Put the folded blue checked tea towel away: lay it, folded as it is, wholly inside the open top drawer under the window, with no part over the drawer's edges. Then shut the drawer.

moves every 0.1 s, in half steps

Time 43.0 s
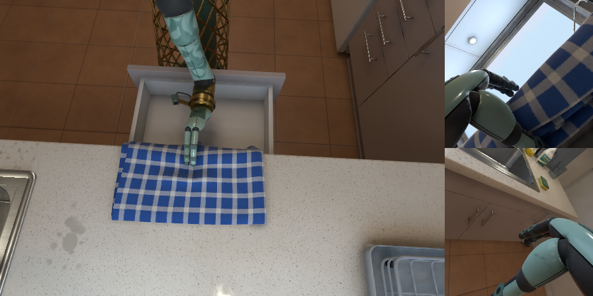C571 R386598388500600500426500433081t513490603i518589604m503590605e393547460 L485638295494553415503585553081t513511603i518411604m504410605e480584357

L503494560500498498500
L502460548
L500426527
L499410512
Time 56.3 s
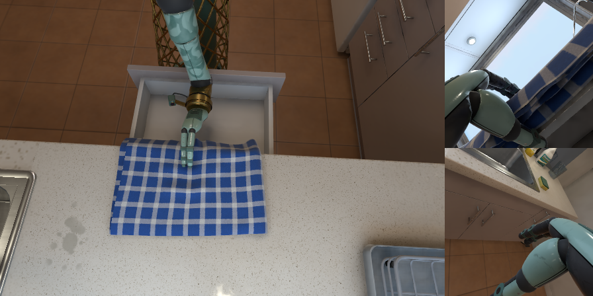C571 R386598388500600500426500433081t513490603i518589604m503590605e393547460 L483637293495553416503585553067t513499606i518421606m504417606e480583357

L500494508t500507498i500499498m500504499
L500494508t500507499i500502499m500505500
L500494508i500505500m500505500
L500496508i500506500m500505500
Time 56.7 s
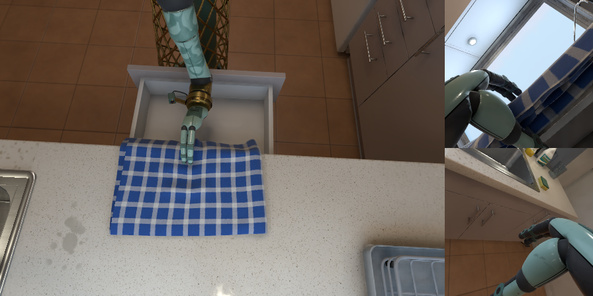C571 R386598388500600500426500433081t513490603i518589604m503590605e393547460 L483636294495553416503585553072t512506604i518422605m504422605e480582357

L500496508i500506500m500505500
L500494508i500505500m500505500
L500494508i500506500m500505500
L500494508i500506500m500505500
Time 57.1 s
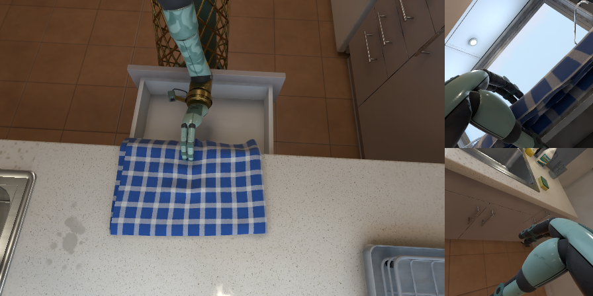C571 R386598388500600500426500433081t513490603i518589604m503590605e393547460 L483635295495553416503585553065t513507604i518430605m504429605e480581357

L500494508i500505500m500505500
L500496508i500504500m500505500
Lt500497501i500501500m500501500
Lt500485502i500508499m500503499
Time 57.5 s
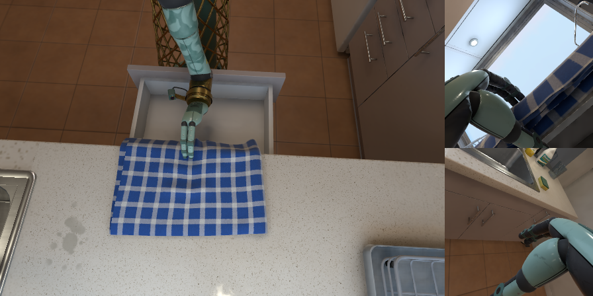C571 R386598388500600500426500433081t513490603i518589604m503590605e393547460 L483635296495553416503585553060t513506605i518435605m504433605e480580357

Lt500497500i500501500m500502500
Lt500492499
Lt500496499
Lt500493499
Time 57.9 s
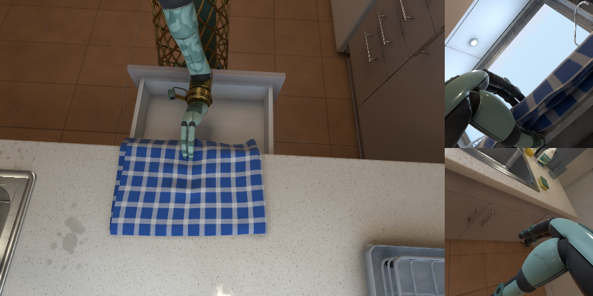C571 R386598388500600500426500433081t513490603i518589604m503590605e393547460 L483635296495553416503585553047t513495605i518436605m504435605e480580357

Lt500491499
Lt500492499i500507499m500504499
Lt500499500i500499500m499500500
Lt500495500i500502500m500501500
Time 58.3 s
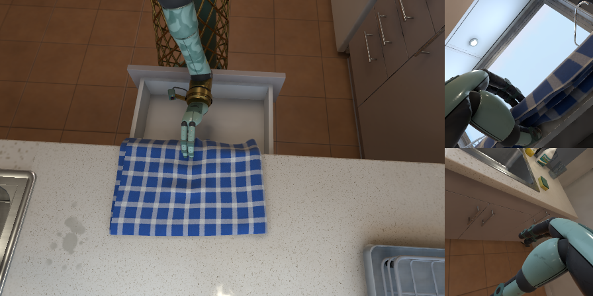C571 R386598388500600500426500433081t513490603i518589604m503590605e393547460 L483635296495553416503585553038t513488604i518439605m504437605e480580357

Lt501481497i500509498m500505499
Lt502472493i499517496m500509498
Lt502479495i499513497
Lt501491499i500505500m500504500
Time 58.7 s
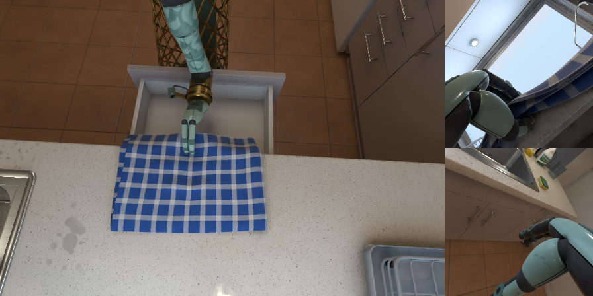C571 R386598389500600500426500433081t513490603i518589604m503590605e393547459 L483634297495553416503585553014t513473602i517448603m504444603e480580357

Lt500500501i500501501
R500502498 Lt500502501i501500501m500500501
Lm500501501
Lt500502501
Lt500503501
hold
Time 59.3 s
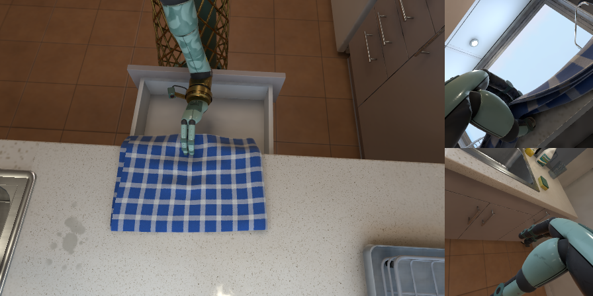C571 R386598388500600500426500433081t513490603i518589604m503590605e393547459 L483634297495553416503585553017t512476603i518447604m504446605e480580357

hold
Lt500502501i500500501
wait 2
L502500500498500500500t501502501i500498500m500498501
L503498503498500498500i500497500
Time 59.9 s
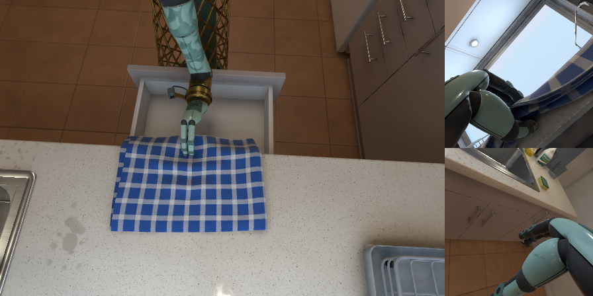C571 R386598388500600500426500433081t513490603i518589604m503590605e393547459 L483634296495553415503585553020t512478604i518446606m504445605e480580357

L503496505i500496499m500497500
L501494506t500498500i500502500m500501500
L500494508t500497500i500502500
L500494508t500491498i500506499m500504499
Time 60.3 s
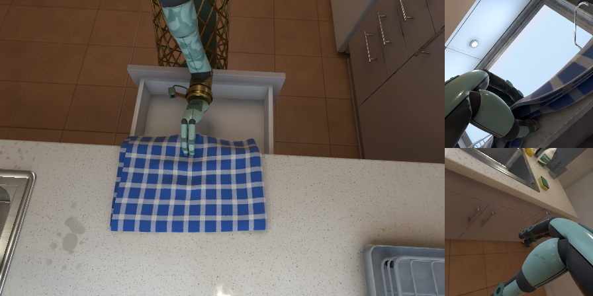C571 R386598388500600500426500433081t513490603i518589604m503590605e393547459 L484634297495553415504585553020t513478605i518445605m504445605e480579358

L500494508
L500494508t500492498i499505499m500503499
L500494508
L501494506t500495499i500504499m500502500
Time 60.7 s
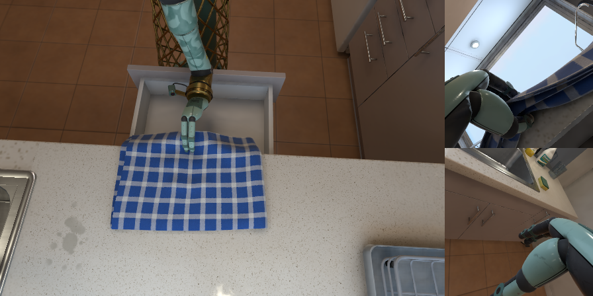C571 R386598388500600500426500433081t513490603i518589604m503590605e393547460 L484633298495553415504585553009t513470603i517450604m504448604e480578358

L501494506t501495499i500504499m500503500
L501496506t501494498i500505498m500503499
L501498506t501493498i500505498m500503499
Lt500493498i500506498m500503499
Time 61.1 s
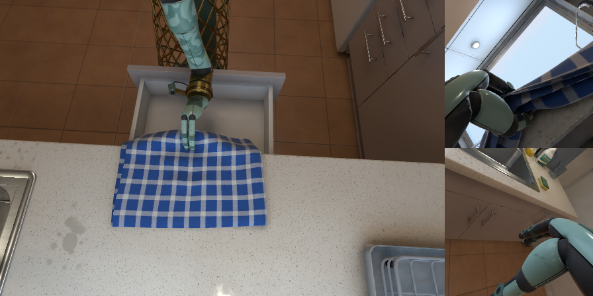C571 R386598388500600500426500433081t513490603i518589604m503590605e393547460 L484632298495553415504585553003t514467602i518452604m504450604e480578358

Lt500492497i500506498
Lt501492497i499507498m500504499
Lt501490497i499508498
Lt501490496i499509497
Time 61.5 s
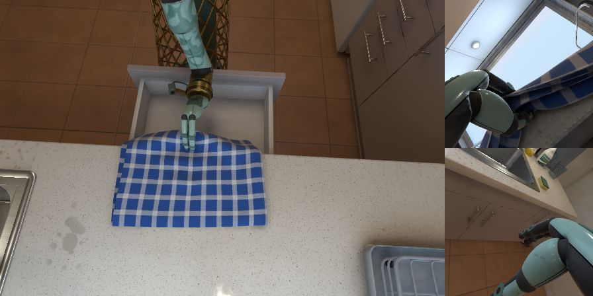C571 R386598388500600500426500433081t513490603i518589604m503590605e393547460 L484632299495553415504585553002t514466602i517452604m503451604e480578358

Lt501488495i500510496m500505498
Lt501487494i500512496m500506498
Lt501486494
Lt501484493i499513495m501506498
Lt501482492i498514494m501507497
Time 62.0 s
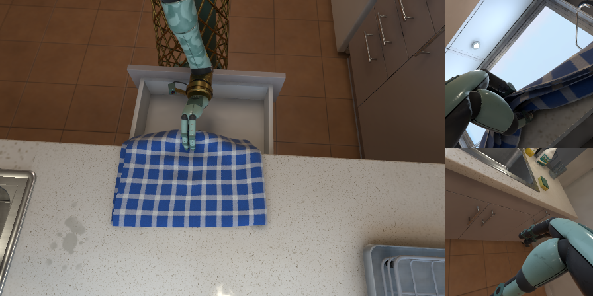C571 R386598388500600500426500433081t513490603i518589604m503590605e393547459 L484632299495553415504585553001t514466603i518453605m504452604e480578358

Lt501481491i498515494
Lt502480491m500508497
Lt502479490i500516493
Lt503478489i500517492m500509496
Lt503477488i501518492
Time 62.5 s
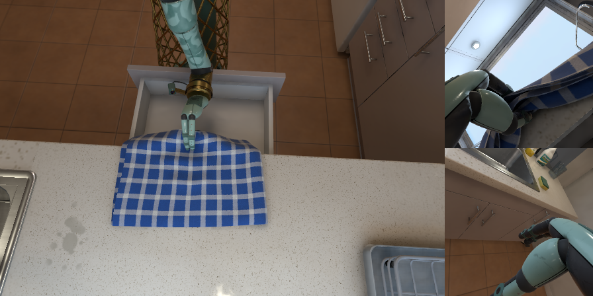C571 R386598388500600500426500433081t513490603i518589604m503590605e393547459 L484632299495553415504585553000t513466603i516453605m504453605e480578358

Lt503476487i500519491m500510495
Lt502474486
Li499520490m501510495
Lt503473485i499521490m502511495
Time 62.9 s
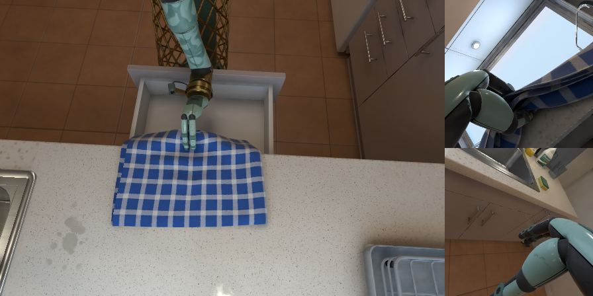C571 R386598388500600500426500433081t513490603i518589604m503590605e393547459 L484632299495553415504585552000t514466603i517453605m502453605e480578358

Lt504472484i499522489
L501500506502500500500t504471483
L503500513506500501500t504470482i499523488m500512494
L503500523512500501500t504469481i499523487
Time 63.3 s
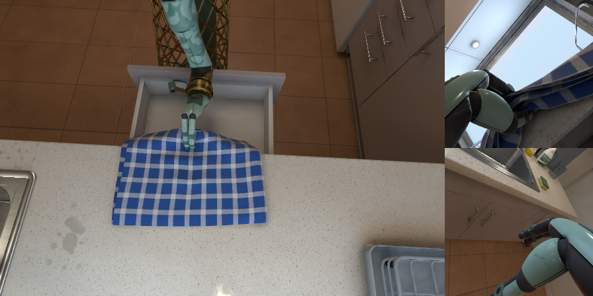C571 R386598388500600500426500433081t513490603i518589604m503590605e393547459 L484632299495554416504584553000t514466603i517453605m505453605e480577358

L504498538521500499500t504468480i499524486m500513493
L505496548527500498500i498525486
L508494555531500499500t504467479m498513493
L509494561533500499500t504466478i498525486
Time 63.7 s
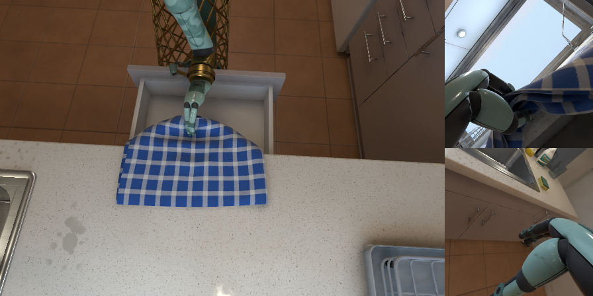C571 R386598388500600500426500433081t513490603i518589604m503590605e393547459 L485632308496567426505574567000t515466603i518454605m508454605e478567362

L509494561533500499500t504465477
L507498559535500500500i497525485
L508504557535500500500m496514493
L509526543535500500500
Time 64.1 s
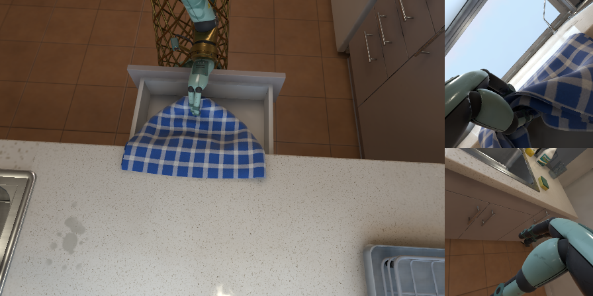C571 R386598388500600500426500433081t513490603i518589604m503590605e393547460 L487632323497586449505551586000t515466603i518455605m508453605e476557368

L507560522535500498500
L505582507533500497500t504464477m497514492
L504588501533500499500
L504582509535500500500i497525485m498515492
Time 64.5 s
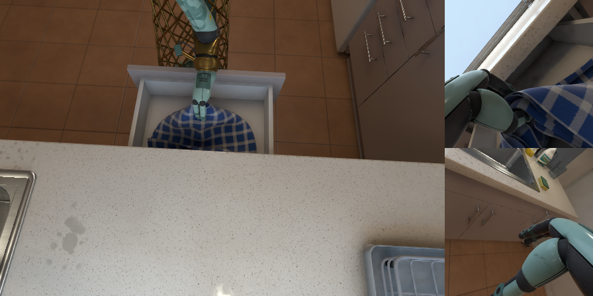C571 R386598388500600500426500433081t513490603i518589604m503590605e393547459 L489649326498596473506527596000t514466603i518455605m502454605e477563364

L504572526535500498500i497526485
L502556537533500499500
L500540543531500499500
L502526537523500499500t505464476
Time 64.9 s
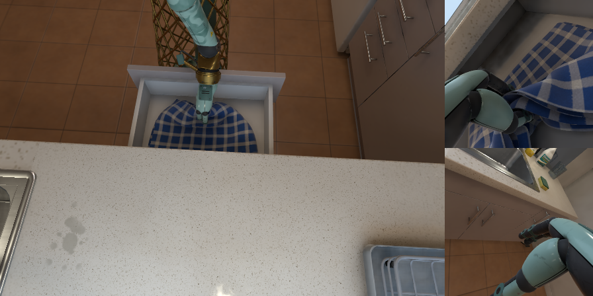C571 R386598388500600500426500433081t513490603i518589604m503590605e393547460 L490663333500600498506502600000t514466604i518455605m505454605e478568361

L501516525515500499500t505463476
L499508512508500500500i497526484m500515492
L501502506
L501500504
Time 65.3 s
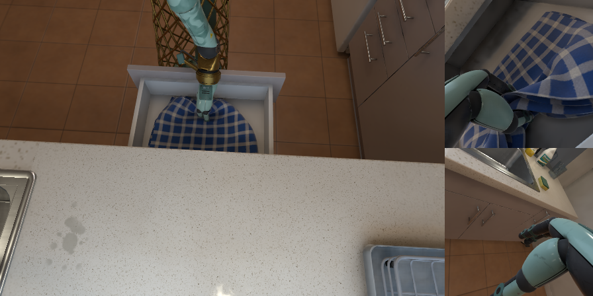C571 R386598388500600500426500433081t513490603i518589604m503590605e393547459 L490665336500600505506495600000t514467604i518455605m503454605e479569361

Li497526484
hold
Li497527484
hold
L500500500
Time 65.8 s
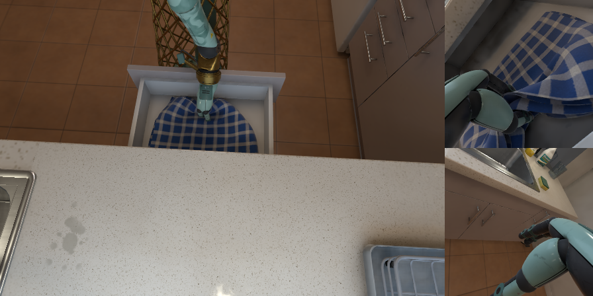C571 R386598388500600500426500433081t513490603i518589604m503590605e393547459 L490665337500600505506495600000t514467604i518455605m501455605e479569361

L499500496t505462475
L499502487
L501504480
L501506478
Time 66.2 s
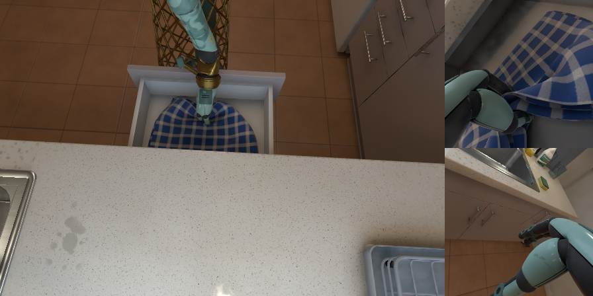C571 R386598388500600500426500433081t513490603i518589604m503590605e393547459 L490666334500600505506495600000t514467604i518456605m501455605e480569361

L500504482
L499504487
hold
Lm503514492
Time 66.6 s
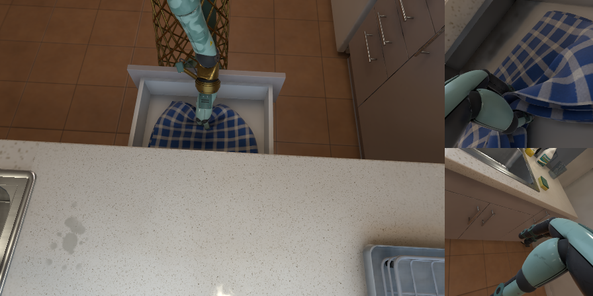C571 R386598388500600500426500433081t513490603i518589604m503590605e393547459 L489666330500600505506495600000t514467604i518456605m501455605e480570360

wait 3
Lm501515491
hold
L500500502
hold
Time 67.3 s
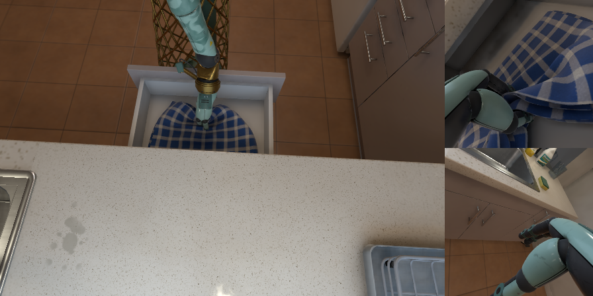C571 R386598388500600500426500433081t513490603i518589604m503590605e393547459 L489666330500600505506495600000t514467604i518456605m503455605e480570360

hold
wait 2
Lt504465479i498523486m501513493
Lt501481491i499510494m501504497
Lt499502499i500495499m500493499
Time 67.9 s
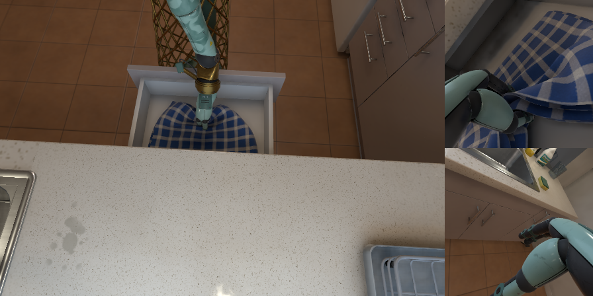C571 R386598388500600500426500433081t513490603i518589604m503590605e393547459 L489666330500600505506495600000t514467604i518455605m505455606e480570360

Lt498510501i500489500m498490500
Lt498512501i499489500m499490500
Lt499511501
L501498504t500504500i500497500m500497500
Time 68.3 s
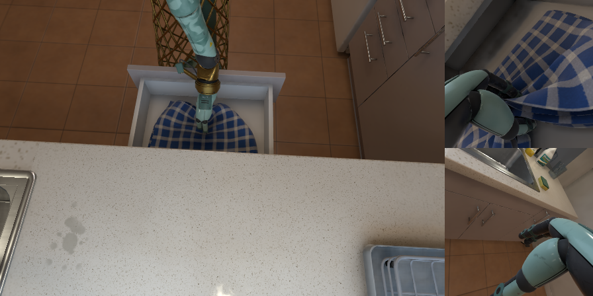C571 R386598388500600500426500433081t513490603i518589604m503590605e393547459 L489666330500600505506495600020t512477604i517444605m504444605e480570360

hold
L501498504t500506500i500494500m500493500
L500498508m500494500
L499492512
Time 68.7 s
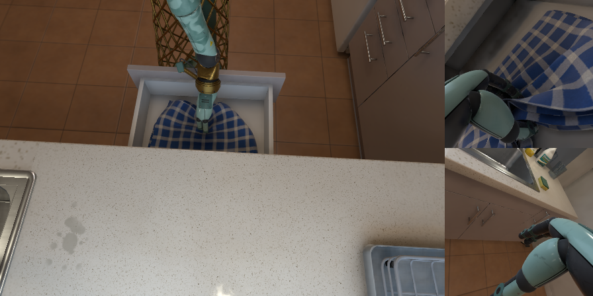C571 R386598388500600500426500433081t513490603i518589604m503590605e393547460 L489666331500600505506495600030t513482604i518439605m504439605e480570360

L500484516m500498500
L501480523
L501480531502500500500
L501480539506500499500
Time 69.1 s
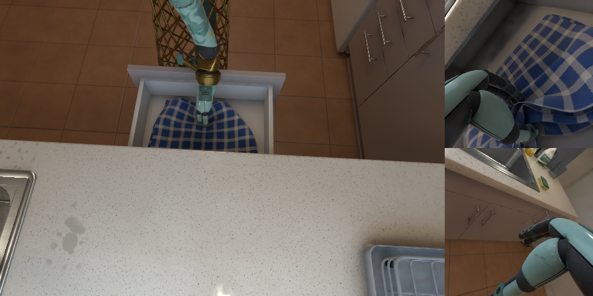C571 R386598388500600500426500433081t513490603i518589604m503590605e393547460 L490663334500600505506495600034t512484604i517437605m504437605e480566362

L500482543506500499500
L502474537506500499500
L501458523
L504444511
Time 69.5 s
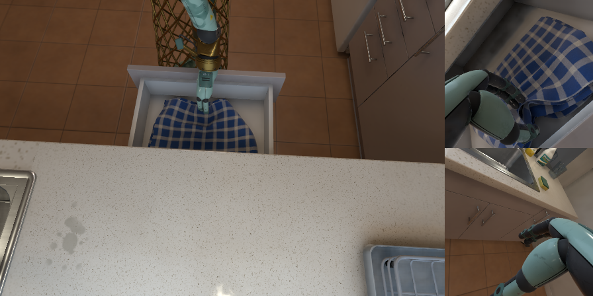C571 R386598388500600500426500433081t513490603i518589604m503590605e393547459 L490657342501600510506490599034t512484604i517437605m504437605e479558367

L511434507498500500500
L526432504496500501500
L544434504494500501500e541454552
L565448504494500501500e536472539
